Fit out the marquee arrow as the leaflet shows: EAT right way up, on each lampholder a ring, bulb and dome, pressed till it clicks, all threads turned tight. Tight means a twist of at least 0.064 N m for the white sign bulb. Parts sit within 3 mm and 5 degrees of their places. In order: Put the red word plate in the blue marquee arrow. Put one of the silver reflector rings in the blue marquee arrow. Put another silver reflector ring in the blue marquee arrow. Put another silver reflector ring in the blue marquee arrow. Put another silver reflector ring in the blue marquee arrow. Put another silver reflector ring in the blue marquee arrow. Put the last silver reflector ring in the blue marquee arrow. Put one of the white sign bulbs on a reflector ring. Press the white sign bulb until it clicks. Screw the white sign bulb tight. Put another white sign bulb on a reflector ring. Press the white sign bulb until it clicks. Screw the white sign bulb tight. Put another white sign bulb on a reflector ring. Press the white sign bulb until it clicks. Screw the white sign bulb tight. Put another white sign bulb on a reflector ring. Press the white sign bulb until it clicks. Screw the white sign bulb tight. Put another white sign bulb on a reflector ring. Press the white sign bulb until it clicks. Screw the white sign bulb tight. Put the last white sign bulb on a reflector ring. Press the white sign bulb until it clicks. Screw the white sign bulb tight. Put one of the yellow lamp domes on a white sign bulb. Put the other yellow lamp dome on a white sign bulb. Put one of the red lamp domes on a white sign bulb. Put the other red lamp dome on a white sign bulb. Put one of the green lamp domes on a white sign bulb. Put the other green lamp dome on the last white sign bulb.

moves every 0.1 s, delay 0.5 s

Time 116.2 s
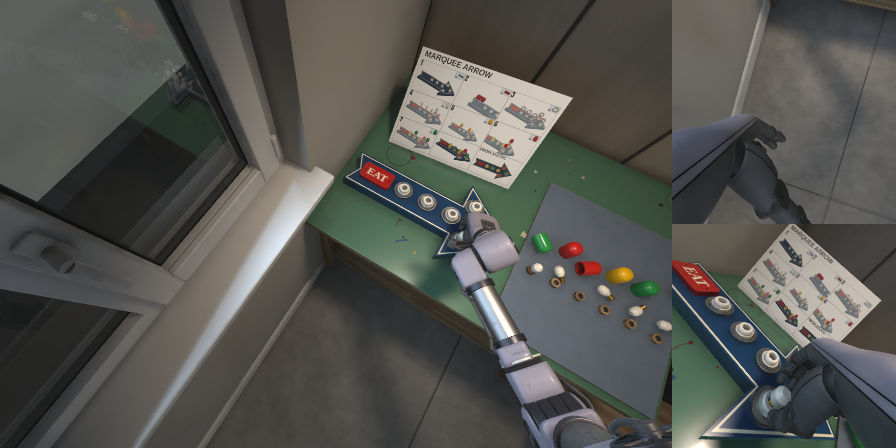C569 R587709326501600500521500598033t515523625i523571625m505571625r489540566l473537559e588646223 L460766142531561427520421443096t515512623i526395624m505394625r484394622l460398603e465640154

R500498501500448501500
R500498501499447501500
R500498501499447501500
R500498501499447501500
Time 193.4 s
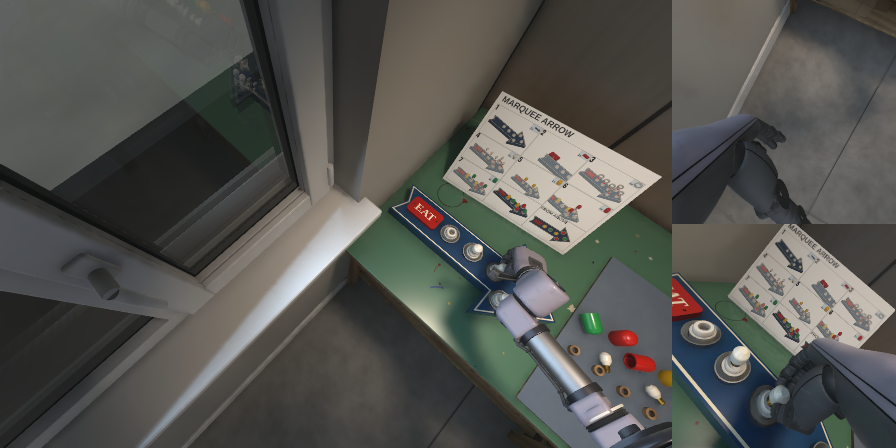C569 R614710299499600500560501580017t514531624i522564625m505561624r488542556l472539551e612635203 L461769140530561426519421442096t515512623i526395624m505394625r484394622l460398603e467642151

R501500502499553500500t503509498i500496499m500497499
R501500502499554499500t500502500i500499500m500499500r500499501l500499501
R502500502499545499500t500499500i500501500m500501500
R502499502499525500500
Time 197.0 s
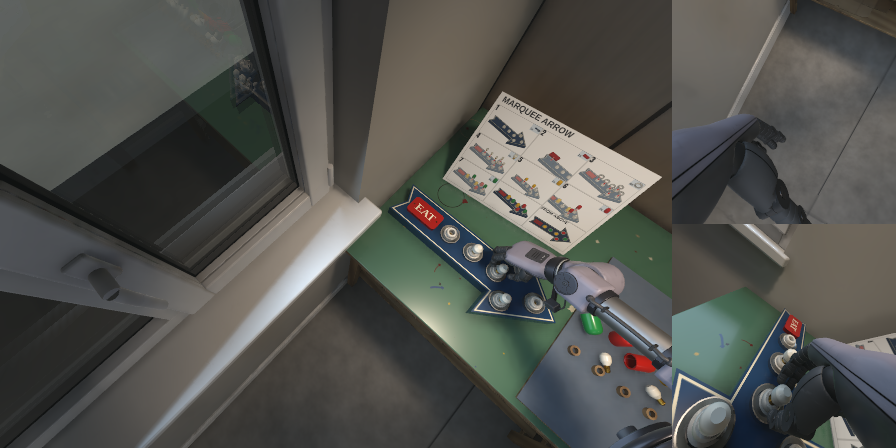C569 R614711299501600500431501572034t515522624i523571625m505571626r489540566l473537559e637612220 L462769140530561427519421442096t515512623i526395624m505394625r484394622l460398603e467642151

R500499500499495500500t500499500i500498500m500498500
R500500499499532500500t501507498i500496498m500498498r500500499
R501500499499549500500t501514496i499493498m500496497r500500497l500500498
R500500499499551500500t502517495i499491497m500493497
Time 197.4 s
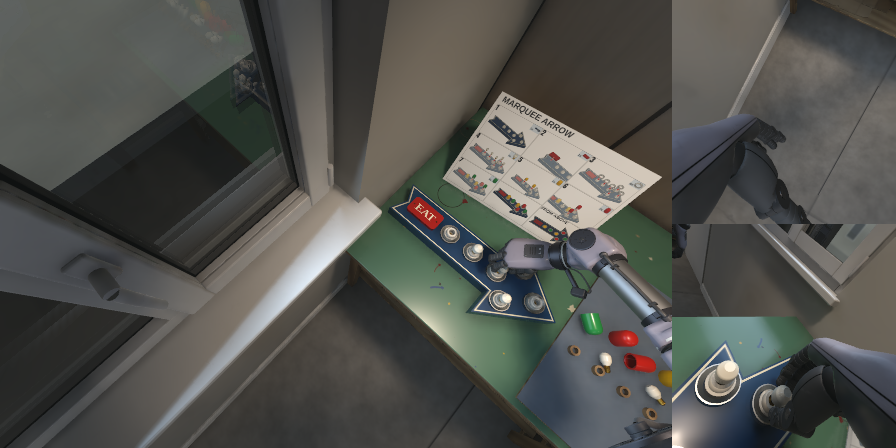C569 R614711299501600501401501517024t515527624i522566626m505566626r489540566l473537559e632618231 L461769140530561426519421442096t515512623i526395624m505394625r484394622l460398603e467642151

R500500500500545500500m500492497r500500497l500500497
R500500500501538500500i499490497m500492497r500500497
R500500500501536500500r500500497l500500498
R500500500501534501500r500500497l500500498
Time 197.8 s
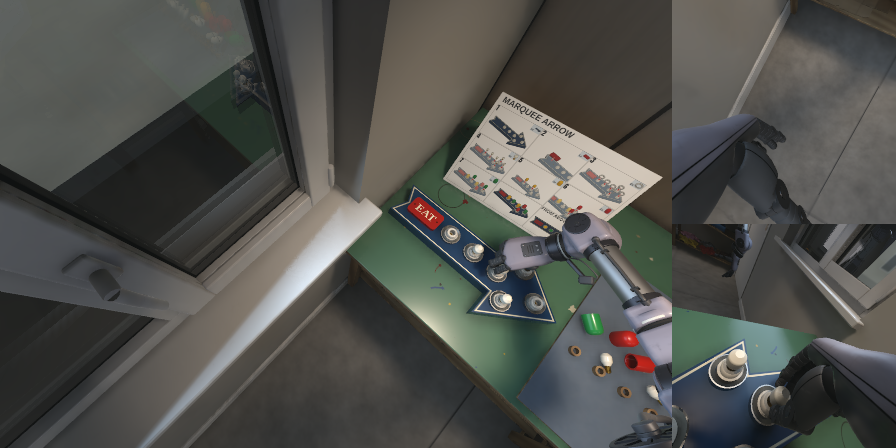C569 R614711299500600500400500505020t515528624i522564626m505563625r489540566l473537559e630621233 L461769140530561427519421442096t515512623i526395624m505394625r484394622l460398603e467642151

R500499500501533501500r500501497l500500498
R500499500501532500500
R499499501501533500500r500501498l500501498
R499499501501535500500
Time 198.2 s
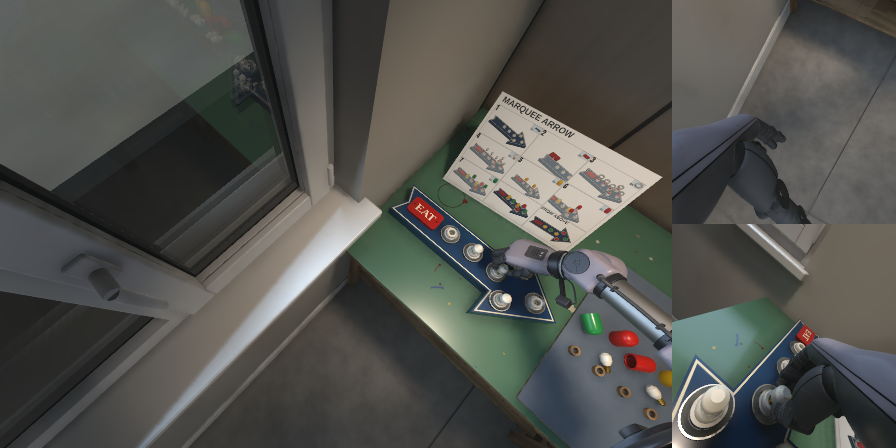C569 R614711299501600499425501566017t515531624i522564625m505563625r489540562l473537556e637612222 L461769140530561426519421442096t515512623i526395624m505394625r484394622l460398603e467642151

R500500501501537499500r500501498l500501498
R500500501500543499500
R500500501500550500500
R500499501501552499500r500501499l500501499
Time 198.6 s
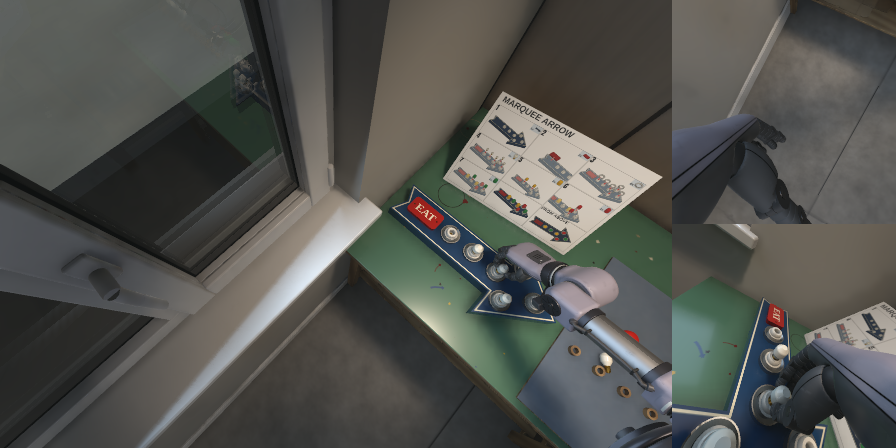C569 R614711299500600499464501593017t515531624i522564626m505563625r488541558l473537554e632617210 L461769140530561426519421442096t515512623i526395624m505394625r484394622l460398603e467642151

R500499501501553499500
R501500501500552499500
R501499501499552499500
R501499501499553499500
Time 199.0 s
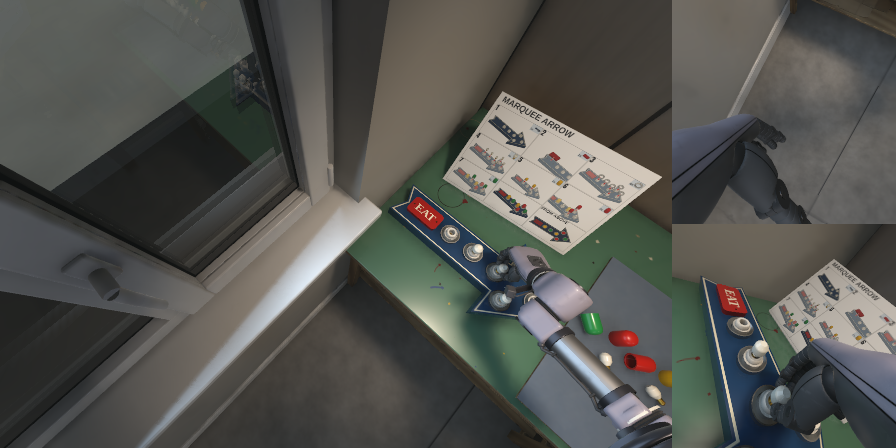C569 R613711299499600499519501598017t514530624i522563625m505563625r488542556l473539552e621628203 L461769140530561426519421442096t515512623i526395624m505394625r484394622l460398603e467642151

R501499501500553499500
R501499501499553499500
R501499501499552500500t502513496i499493498m500495498l500501500
R501499501499553500500t501505499i500497499m500498499
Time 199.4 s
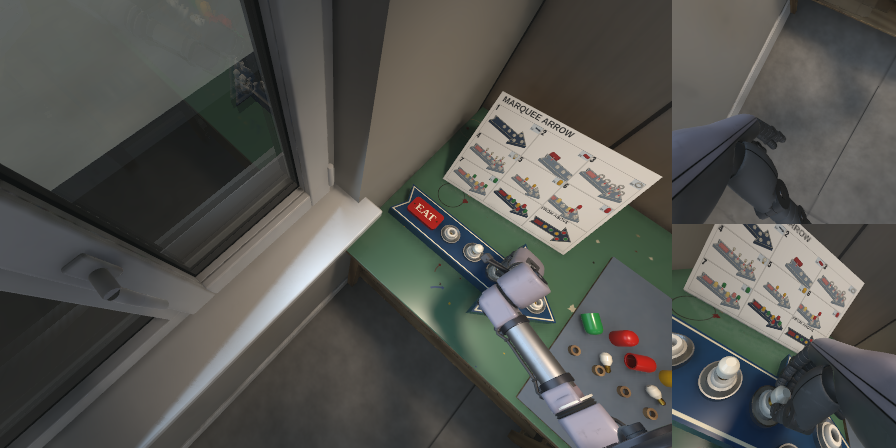C569 R614711300499600501582501557017t515530624i522563625m505562625r488543555l472540551e604641206 L461769140530561426520421442096t515512623i526395624m505394625r484394622l460398603e467642151

R501499500499550500500t500499500i500501500m500501500l500499500
R501499500499533500500l500499500
Rt500499500i500501500
Ri500501500m500501500
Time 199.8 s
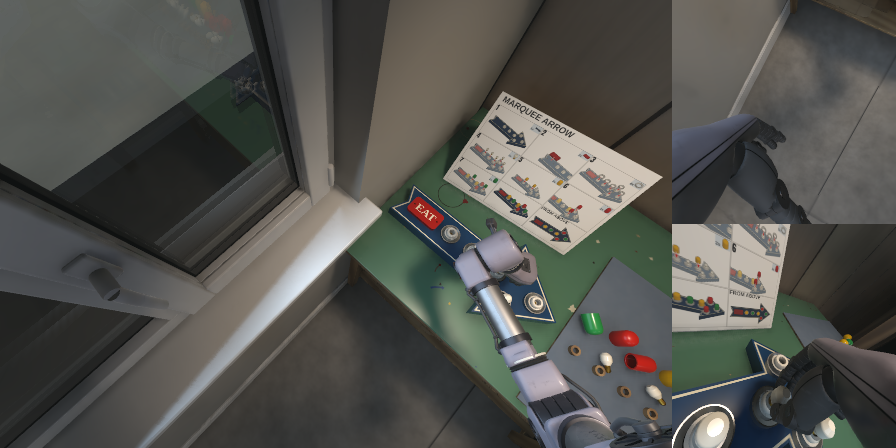C569 R614711300499600501598501482017t515530624i522563625m505562625r488543555l472540551e592648223 L461769140530561426520421442096t515512623i526395624m505394625r484394622l460398603e467642151

R500499500499500500500t501498500i500503500m500503500
Rt501494500i501507500m500507500r500499503l500499502
Rt501493500r500498506l500499504
Rt500496500r500497507l500499506
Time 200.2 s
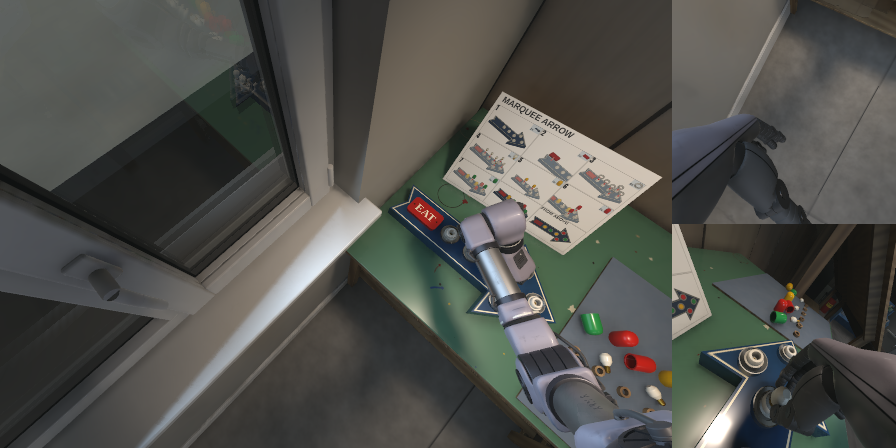C569 R614711300500600501567501425021t514528624i522564626m505564625r488543555l472539551e591647238 L462769140530561427519421442096t515512623i526395624m505394625r484394622l460398603e467642151

R499500500500498500500t500499500r500499506l500499505
R499501501500481500500t500501500r500500504l500499504
R500501501500461500500r500500503
R500501499500451500500l500500502
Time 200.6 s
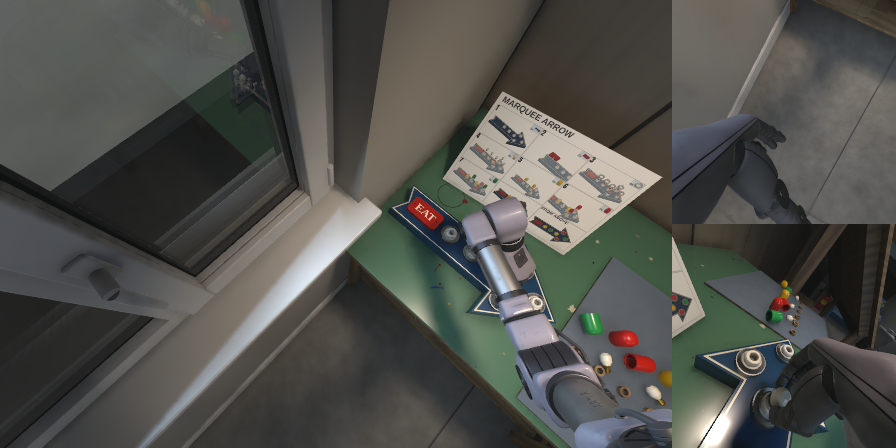C569 R614711300500600500565500424027t515525624i522567626m505567625r488542556l472539551e591646239 L461769140530561426519421442096t515512623i526395624m505394625r484394622l460398603e467642151

R500500499500448500500
R499500499501447500500
R499500499501447500500
R500500499501447500500
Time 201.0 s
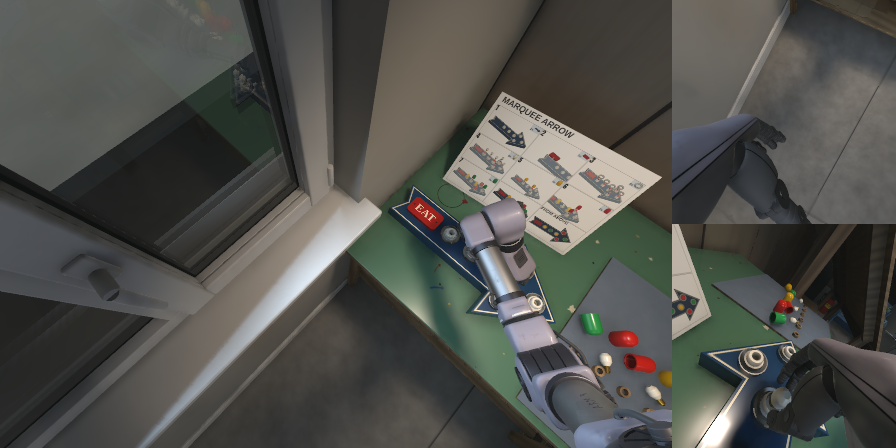C569 R614711300500600500573500432034t515522624i523572626m505571625r489540564l473537558e590647237 L462769140530561427519421442096t515512623i526395624m505394625r484394622l460398603e467642151

R500499500501448500500
R500499500501448500500
R500500499501448501500
R500500499501448501500
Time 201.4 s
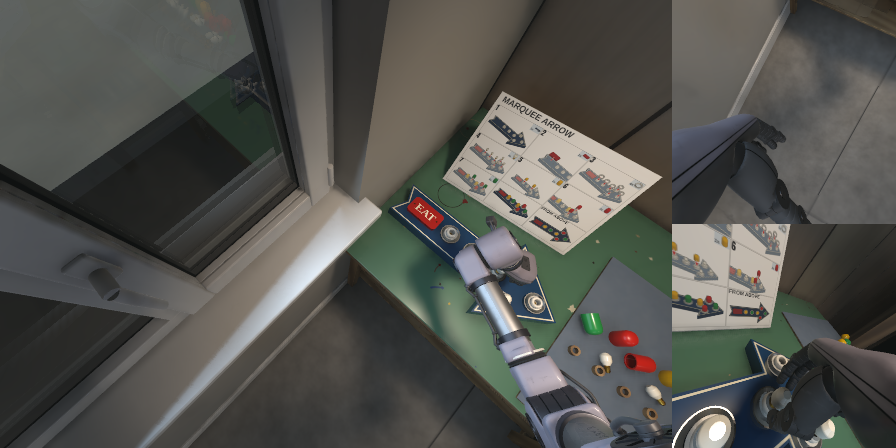C569 R614711300499600499600501500034t515522624i523572626m505571625r489540566l473537560e593647219 L461769140530561426519421442096t515512623i526395624m505394625r484394622l460398603e467642151

R500499499501448501500
R500499499500453501500
R501499499500459501500
R501499500500462501500
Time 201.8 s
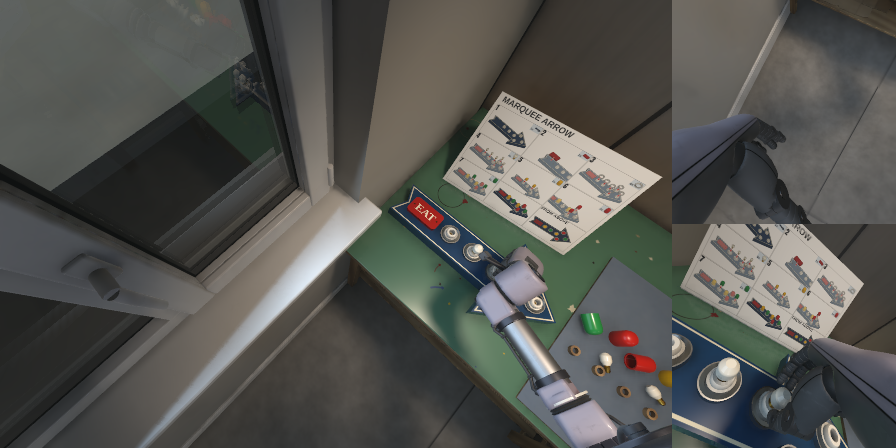C569 R613711300501600499571500570034t515522624i523572626m505571625r489540566l473537560e607639205 L461769140530561426519421442096t515512623i526395624m505394625r484394622l460398603e467642151

R501499500500465501500
R501499501500467501500
R501499500500468501500
R500499500500467500500
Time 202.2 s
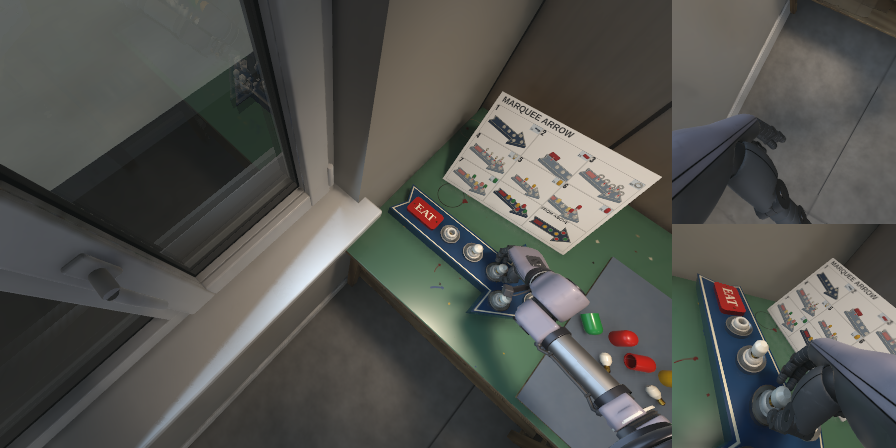C569 R613711299501600499505501600034t515522624i523572626m505571625r489540566l473537560e623626204 L462769140530561426519421442096t515512623i526395624m505394625r484394622l460398603e467642151

R500499500499466500500
R499499501499464501500
R499498501499459501500
R500498501499452501500t500501500i500498500
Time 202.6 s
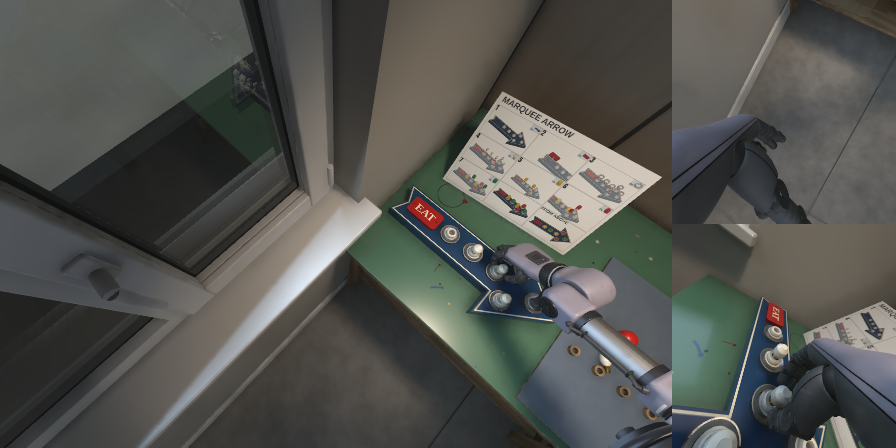C569 R614712299501600500455501589034t515522624i523572626m505571625r489540566l473537560e633616212 L462769140530561427519421442096t515512623i526395624m505394625r484394622l460398603e467642151

R500499501499448501500t500504500i500495500m500496500
R500499500499447501500t500508500i499492500m500492500
R500500500499447500500t500510500i499494500m500490500
R500500500499451499500t500504500i499494500m500495500
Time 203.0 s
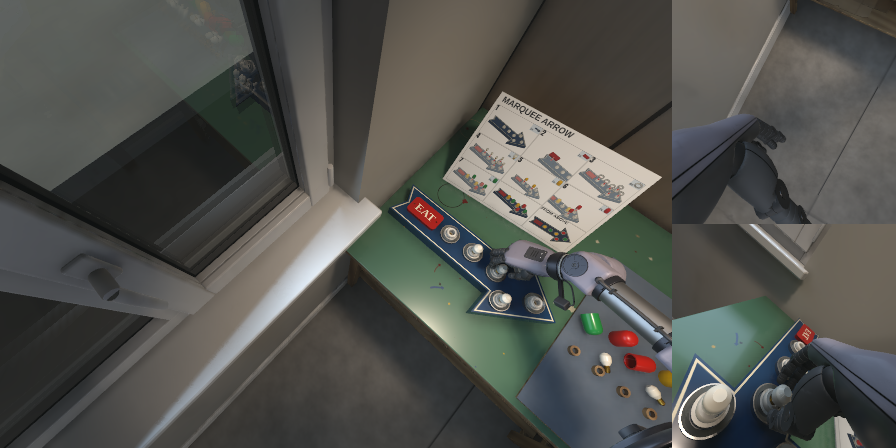C569 R614712299501600500417501556034t515522624i523572626m505571625r489540566l473537560e636613224 L461769140530561427519421442096t515512623i526395624m505394625r484394622l460398603e467642151

R500499500499483499500i500499500m500501500
R500500500499526500500t500507497i500495498m500497498l500500499
R501500499499549500500t501518494i499491497m500492497r500500497l500500497
R500500499499554500500t503523492i499488496m500489496
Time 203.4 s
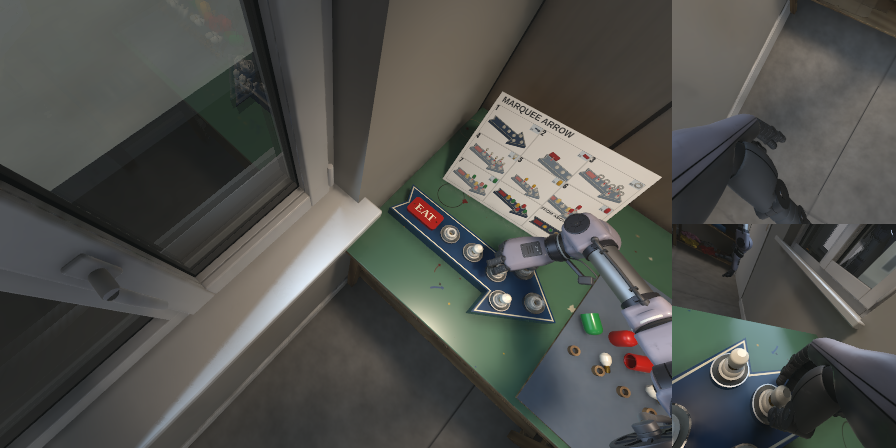C569 R614711299500600501401500486026t515526624i522567626m505567625r489540566l473537560e626624237 L461769140530561427519421442096t515512623i526395624m505394625r484394622l460398603e467642151

R500499499500556500500t504524491i499486495m500488495r500500497
R500499499501556500500t504524491r500500497l500500498
R500500499501547501500l500500498
R500500500501538501500t504523492i499487496r500500497l500500498
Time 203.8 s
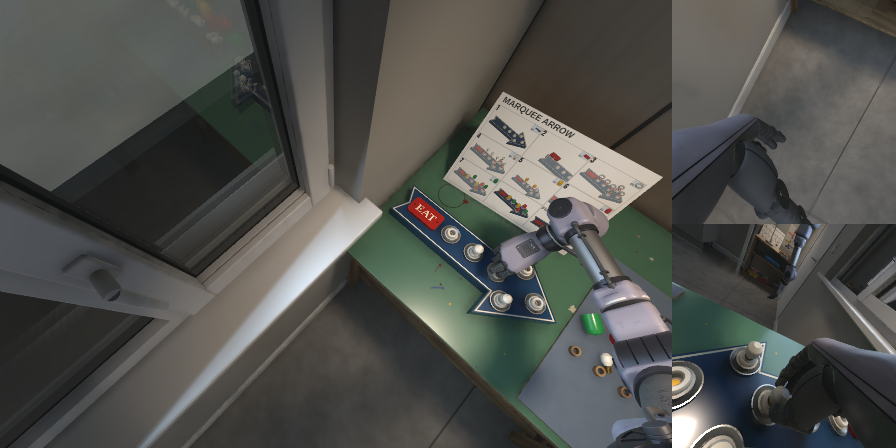C569 R614711299500600501406501465020t515529624i522564626m505564625r489540566l473537559e622627241 L461769140530561427520421442096t515512623i526395624m505394625r484394622l460398603e467642151

R500500500501535500500r500501497l500500498
R500499500501533500500t503522492m500490496l500501498
R499499500501532500500t503521493i499487496r500501498l500501498
R499500500501531500500t503520493i499488496r500501498l500501498
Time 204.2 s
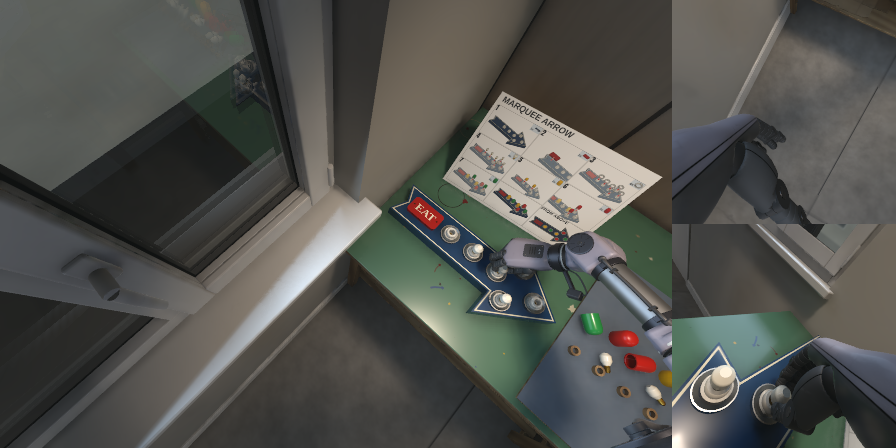C569 R614712299502600499410502544016t514531624i522563625m505562625r489540562l473537556e634615227 L461769140530561426519421442096t515512623i526395624m505394625r484394622l460398603e467642151

R499499500501532500500t503519494m500491496
R499499501501535500500t503518494r500501499l500501499
R499500501501539500500r500501499
R499500501501542499500i499489497m500492497l500501499
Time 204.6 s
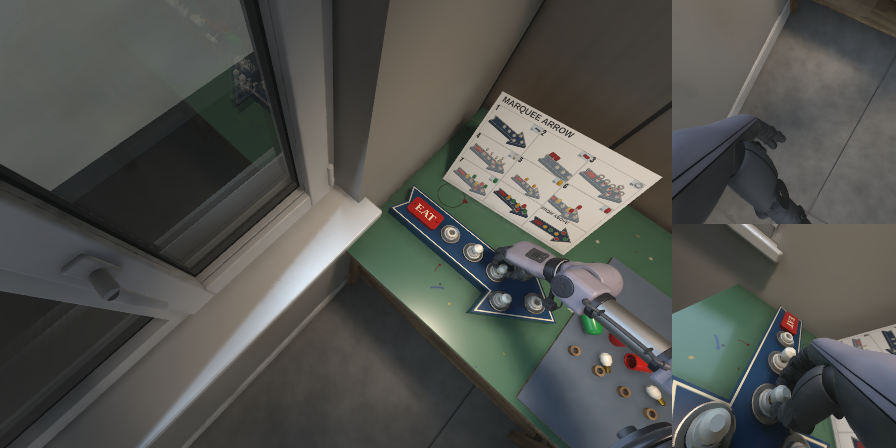C569 R614712299500600499445501584016t515531624i522564625m505562625r488541558l473538554e635614216 L461769140530561426519421442096t515512623i526395624m505394625r484394622l460398603e467642151

R499500501500549499500l500501499
R499499502500554499500
R500499502501556499500
R501499501501556499500
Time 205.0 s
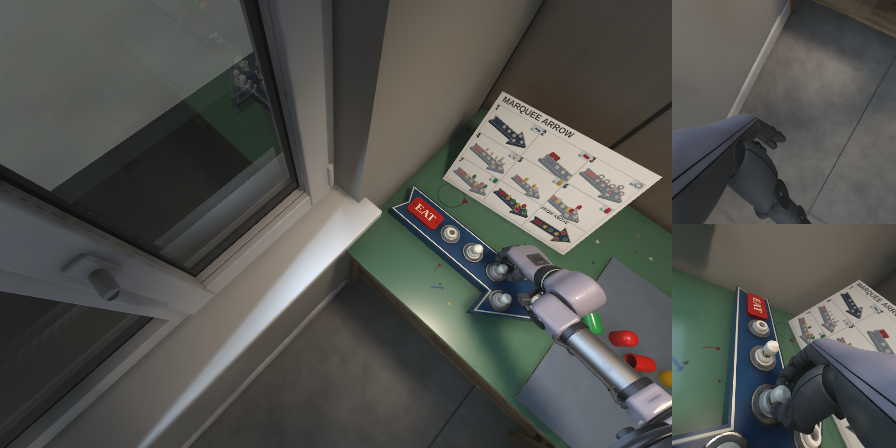C569 R614712299499600499491501600017t515531624i522564625m505562625r488542556l473539552e626623205 L461769140530561426519421442096t515512623i526395624m505394625r484394622l460398603e467642151

R501499501500556499500t506517495i499491497
R501499502499555499500t509517495
R500499502499557500500t510516495m500494497
R499499504500552500500t507510497i499494498m500498499
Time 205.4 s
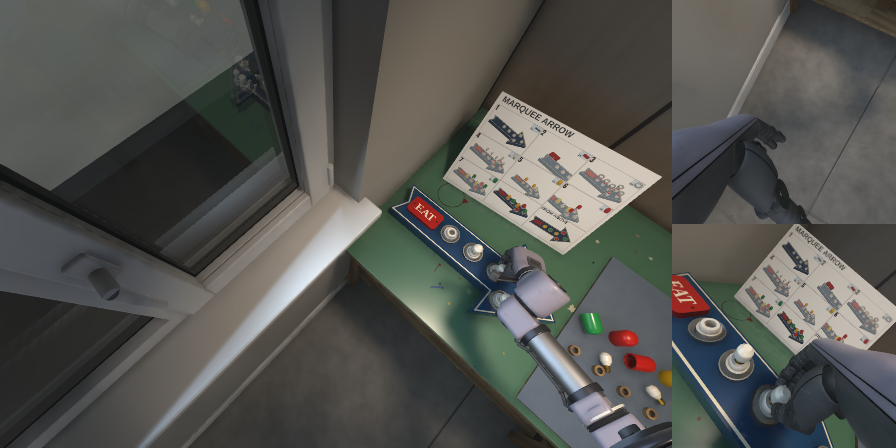C569 R613712299499600499556501583017t513531624i522563626m505563625r488543556l472540551e612635203 L461769140530561426519421442096t515512623i526395624m505394625r484394622l460398603e467642151

R499498506500536499500t502502500i500499500m500502501
R500498507499520499500t501498501i500501500m500504502
Rt503496501i500501500m500504501
R501498504500503500500
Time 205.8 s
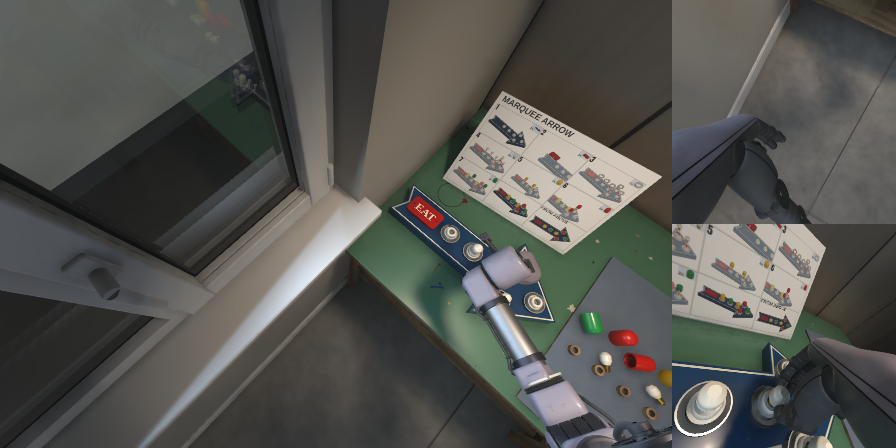C569 R614712299499600501599501516015t509531623i522563625m505559624r488543556l472540551e596646215 L461769140530561426519421442096t515512623i526395624m505394625r484394622l460398603e467642151

Rt502499500i500501500m500501500
Rt501497500i500504500m500503500
Rt503492500i501507500m500509500r500499504l500499503
Rt504493501m500510500r500498506l500499504
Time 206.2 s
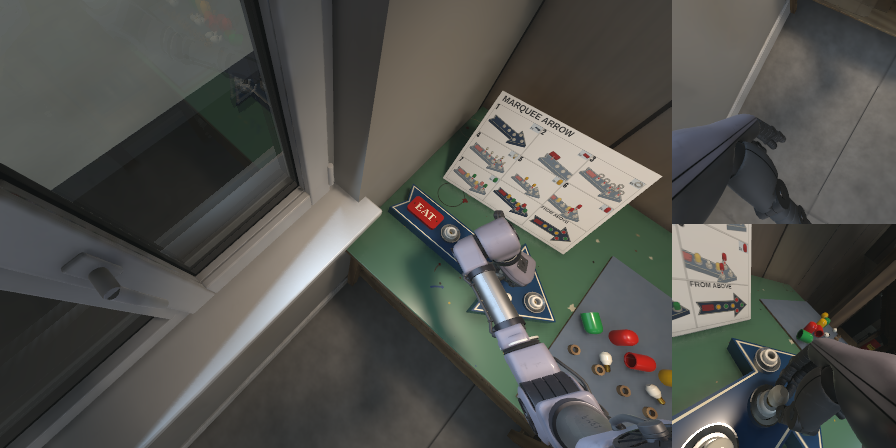C569 R614712299500600500593500462016t508531623i522564626m505560624r488543556l472540551e590648228 L461769140530561426520421442096t515512623i526395624m505394625r484394622l460398603e467642151

Rt504496501m500507501r500497507l500499505
R500498499m500501501r500499505l500499505
R500491499t501501500m500499500r500500504l500499504
R502484498500499500500t501501500r500500503l500499503
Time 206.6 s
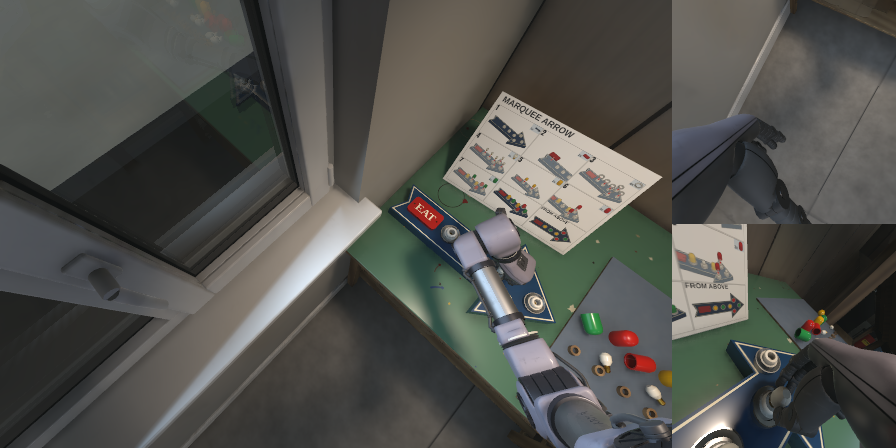C569 R614711300500600500592501460022t510528624i522566626m505564625r488543556l472540551e590648229 L461769140530561426519421442096t515512623i526395624m505394625r484394622l460398603e467642151

R506477495499498499500l500499502
R513475488498496499500t501499500m500501500
R524480479496494499500
R532488472495492498500
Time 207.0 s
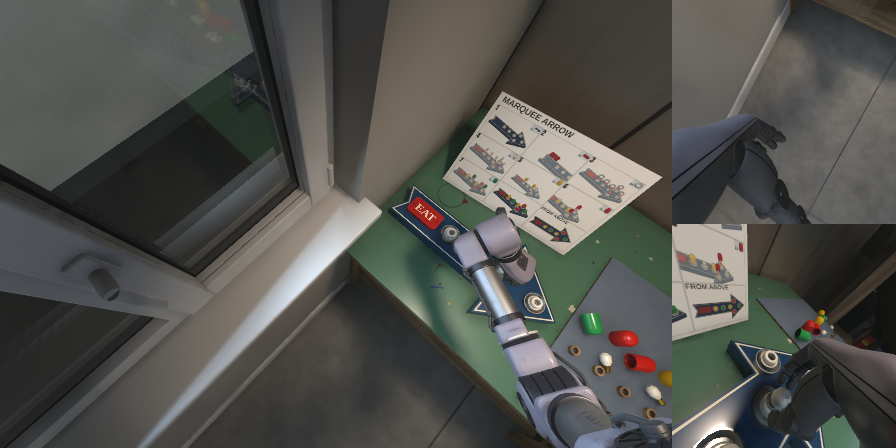C569 R614711300500600500592500460036t514521625i523572626m505573626r489540563l473539556e591648229 L461769140530561426519421442096t515512623i526395624m505394625r484394622l460398603e467642151

R536493469495490498500
R538496467495489498500
R539498466495489497500
R539501466495490497500
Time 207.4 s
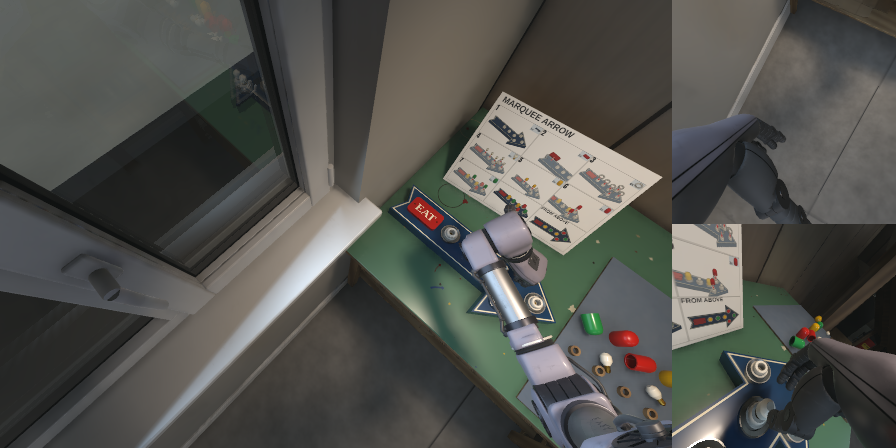C569 R617702297501600499593499463035t515522625i523572626m505572625r489540566l473537559e597646225 L461769140530561426519421442096t515512623i526395624m505394625r484394622l460398603e467642151

R539503466495490497500
R540504465494489497500
R540505464495489496500
R539507465496489496500
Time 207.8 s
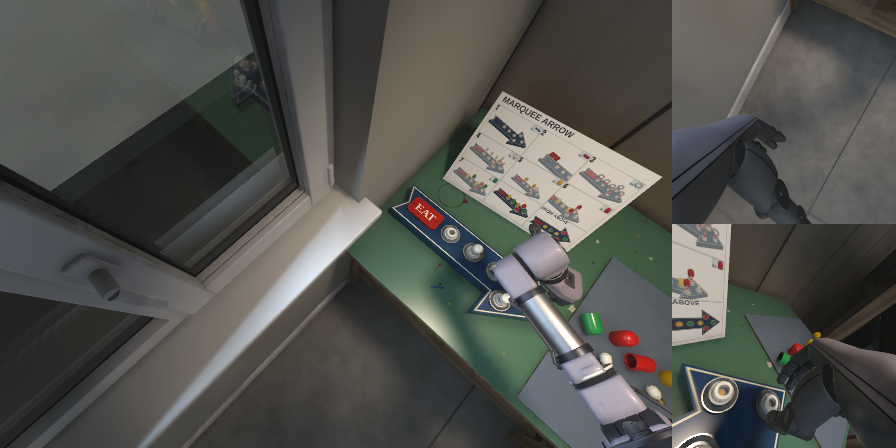C569 R632698284505600492597494477036t515521624i523572626m505573625r489540566l473537559e616634214 L461769140530561426519421442096t515512623i526395624m505394625r484394622l460398603e467642151

R537507466496489496500
R539507465495489496500
R539508465496489495500
R538510466497489495500
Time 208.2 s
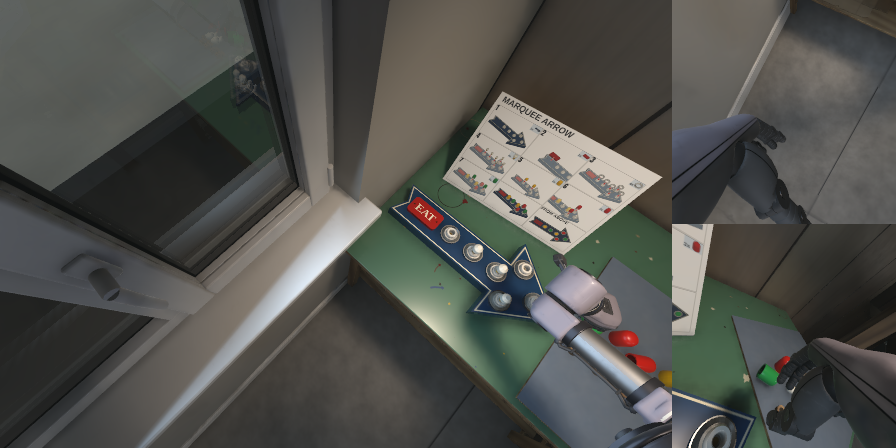C569 R649699269511598486599488493036t515521624i523572626m505573625r489540566l473537559e632616206 L462769140530561426519421442096t515512623i526395624m505394625r484394622l460398603e467642151

R538512464497488495500
R537513465497489495500
R537516465498489495500
R534517468498489495500
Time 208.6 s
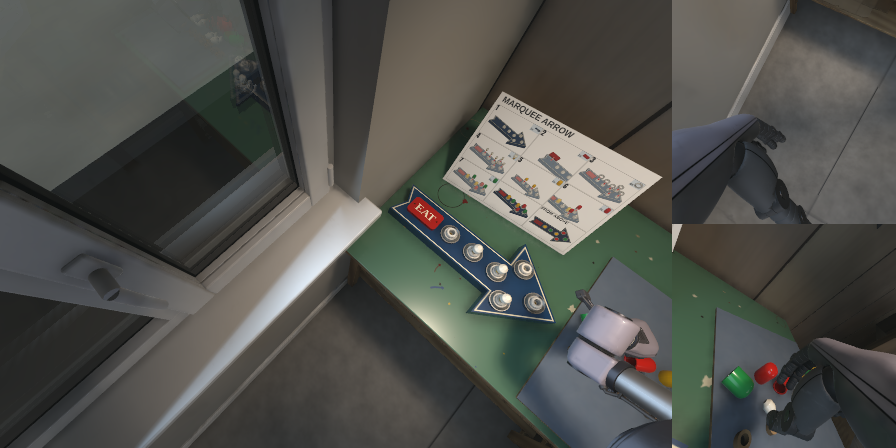C569 R666702253519596481598482511036t515521624i523572626m505573625r489540566l473537559e639603201 L461769140530561426519421442096t515512623i526395624m505394625r484394622l460398603e467642151

R531518470498490495500
R525517476499492496500
R515513486500496498500
R507509493500498499500
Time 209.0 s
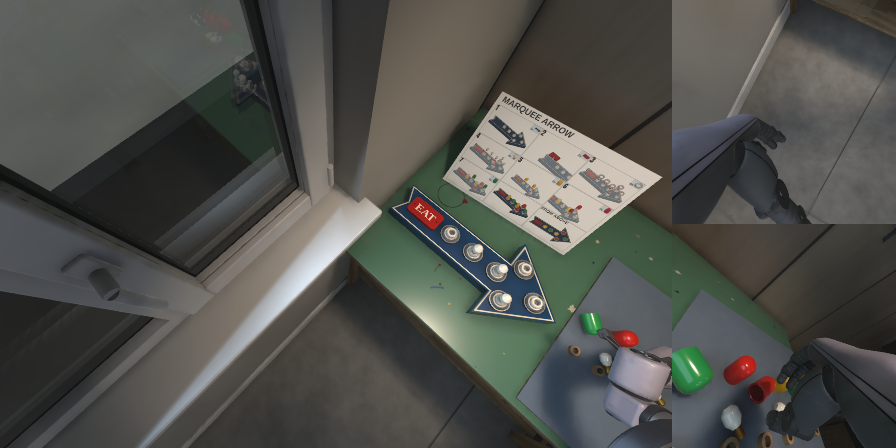C569 R683707238530594481593476528036t515521624i523572626m505573625r489540566l473537559e637602193 L461769140530561426519421442096t515512623i526395624m505394625r484394622l460398603e467642151

R502504498
R500502499
hold
hold
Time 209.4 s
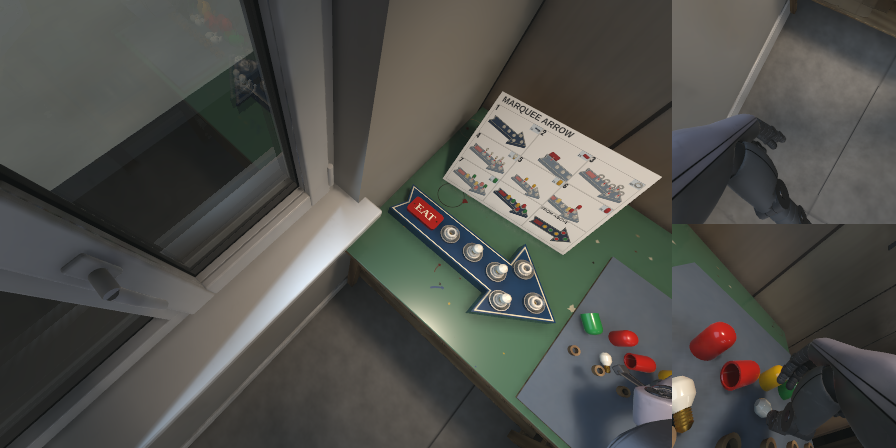C569 R697714226538591483586472542036t515521624i523572626m505573625r489540566l473537559e631609189 L461769140530561426519421442096t515512623i526395624m505394625r484394622l460398603e467642151

hold
R502507501
R504514501
R505518501500499499500
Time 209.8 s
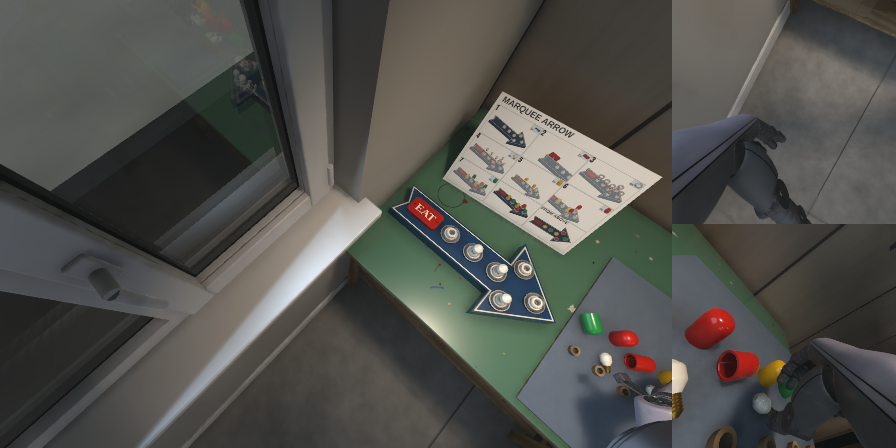C569 R699717224539590483585471544036t515521624i523572626m505573625r489540566l473537559e629612189 L461769140530561426519421442096t515512623i526395624m505394625r484394622l460398603e467642151

R506519501t500502500i500497500m500499500
R504516500t500506500i499494500m500495500
R502510500t500509500m500492500
R501504500t500510500i499494500m500490500
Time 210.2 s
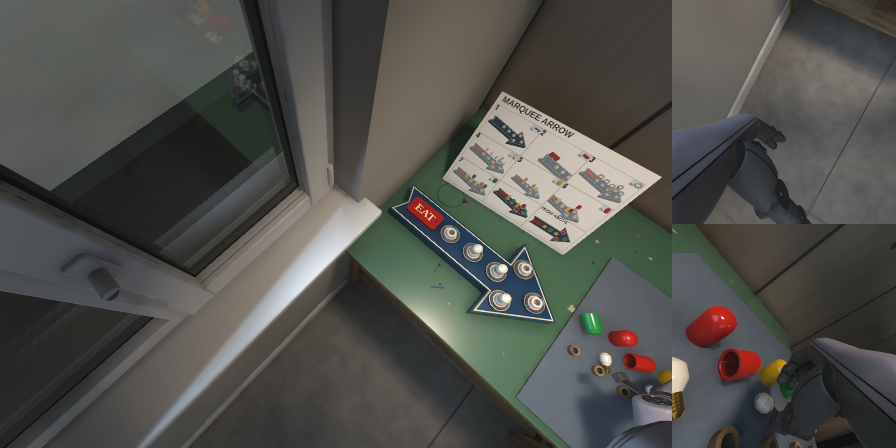C569 R699719224539590483585471544036t515521624i523572626m505573625r489540566l473537559e628614190 L462769140530561426519421442096t515512623i526395624m505394625r484394622l460398603e467642151

Rt501505500i499494500m500495500
Rt501506500m500496500
Rt502504499i500498499m500498499
Rt502512497i500496498m500495498r500501498l500500498
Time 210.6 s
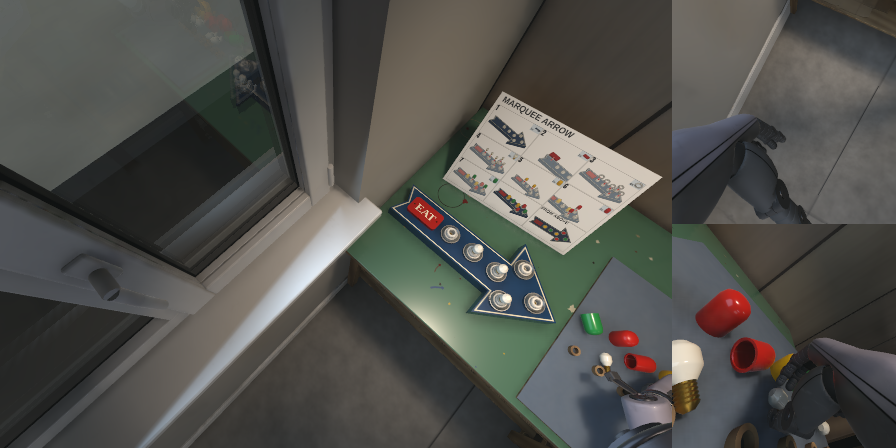C569 R701726225541590484584470544029t515524624i522568626m505570625r489540566l473537559e623623196 L461769140530561426520421442096t515512623i526395624m505394625r484394622l460398603e467642151

R501502499t503518494i499493497m500493496r500500497
Rt503520494i499492498m500492497l500500497
Ri499491498m500491497r500500497
R500499500500500500500i499491497r500500497l500500498
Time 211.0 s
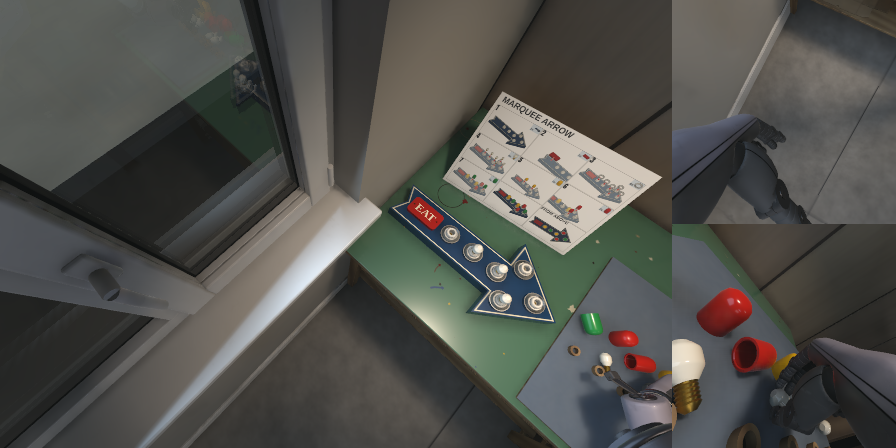C569 R701726225540590483585471544021t513527625i522563626m505563626r489540566l473537559e623624197 L461769140530561427519421442096t515512623i526395624m505394625r484394622l460398603e467642151

R500493500i499490497l500500498
R499485502500499500500t502515496i499492497m500492497r500500497l500500498
R496476507500498500500t501512497i499493498m500494497l500500498
R491473513500496501500r500501497l500501498
